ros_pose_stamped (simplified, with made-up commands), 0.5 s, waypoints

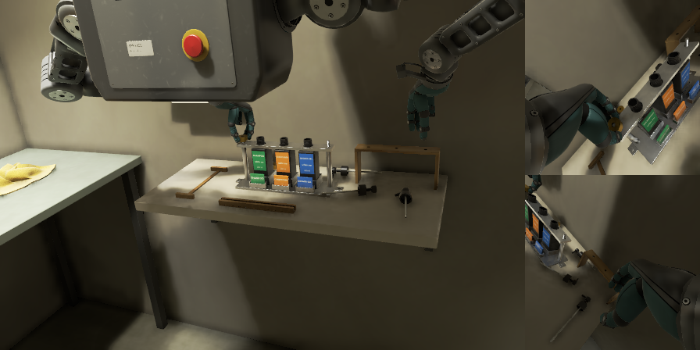R 376 -341 203, -1 -1 -100, 94 34 -1, 52, tips 15 13 124, 24 80 125, 7 80 126, -10 40 66. L 440 160 146, 0 -1 -100, -94 34 0, 21, tips 15 -26 124, 24 -62 126, 6 -61 125, -10 -43 56. Base. Camera -695 -448 545, 83 41 -38, 40 -91 -10
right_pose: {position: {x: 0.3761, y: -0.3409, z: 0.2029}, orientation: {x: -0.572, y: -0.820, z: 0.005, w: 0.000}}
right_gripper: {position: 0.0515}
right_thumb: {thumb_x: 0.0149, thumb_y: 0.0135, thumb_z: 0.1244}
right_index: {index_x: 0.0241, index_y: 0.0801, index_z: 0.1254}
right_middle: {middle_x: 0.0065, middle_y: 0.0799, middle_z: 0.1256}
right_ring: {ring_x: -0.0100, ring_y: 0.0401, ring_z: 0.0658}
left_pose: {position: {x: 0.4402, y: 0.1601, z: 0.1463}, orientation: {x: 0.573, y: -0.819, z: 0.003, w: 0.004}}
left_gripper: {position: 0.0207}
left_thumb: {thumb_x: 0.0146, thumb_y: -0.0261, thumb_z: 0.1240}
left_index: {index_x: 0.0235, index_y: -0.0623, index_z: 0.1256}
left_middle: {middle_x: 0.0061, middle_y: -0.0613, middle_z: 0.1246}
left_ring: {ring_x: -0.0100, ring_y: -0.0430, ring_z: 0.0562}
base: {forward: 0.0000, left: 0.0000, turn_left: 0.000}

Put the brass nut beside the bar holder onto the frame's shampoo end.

right_pose: {position: {x: 0.3760, y: -0.3411, z: 0.2029}, orientation: {x: -0.572, y: -0.820, z: 0.004, w: 0.001}}
right_gripper: {position: 0.0511}
right_thumb: {thumb_x: 0.0148, thumb_y: 0.0137, thumb_z: 0.1243}
right_index: {index_x: 0.0241, index_y: 0.0806, index_z: 0.1254}
right_middle: {middle_x: 0.0065, middle_y: 0.0801, middle_z: 0.1256}
right_ring: {ring_x: -0.0100, ring_y: 0.0400, ring_z: 0.0658}
left_pose: {position: {x: 0.4400, y: 0.1602, z: 0.1463}, orientation: {x: 0.574, y: -0.819, z: 0.002, w: 0.004}}
left_gripper: {position: 0.0358}
left_thumb: {thumb_x: 0.0146, thumb_y: -0.0182, thumb_z: 0.1241}
left_index: {index_x: 0.0239, index_y: -0.0723, index_z: 0.1255}
left_middle: {middle_x: 0.0062, middle_y: -0.0717, middle_z: 0.1248}
left_ring: {ring_x: -0.0100, ring_y: -0.0421, ring_z: 0.0582}
base: {forward: 0.0000, left: -0.0001, turn_left: 0.000}
